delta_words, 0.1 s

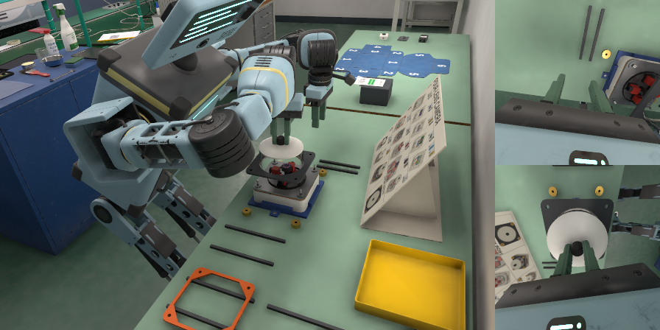R 51 503 882, 0 100 0, -98 0 21, 21. L 179 552 1076, 0 100 1, -47 0 -88, 46. Base. Camera 700, -4 55 84, 100 7 0

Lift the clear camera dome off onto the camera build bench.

R left 24 down 9 near 41 tipaway 0 close 21 L left 29 down 2 near 44 cw 2 B500500500
